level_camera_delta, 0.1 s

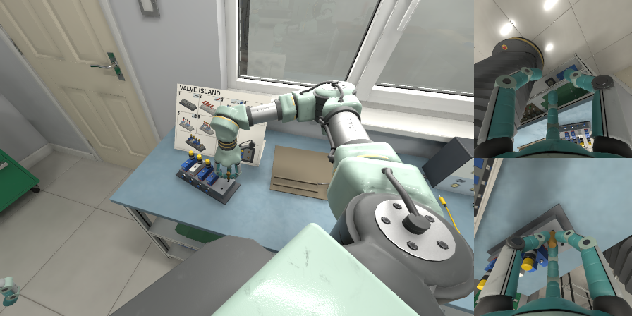R -30 541 439, 0 100 1, -10 1 -99, 11, tips 0 -14 147, 11 6 146, -12 7 147. L -453 434 31, 0 100 -1, -93 0 37, 41, tips 0 28 146, 25 -14 147, -25 -15 147. Base. Head -38 46. Camera 1394, 0 72 70, 100 0 0

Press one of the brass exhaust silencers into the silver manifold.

R500500501500500500489t500509495i490494494m512493494 L500500500500500500501t500500500i500500500m499500500 B500500500
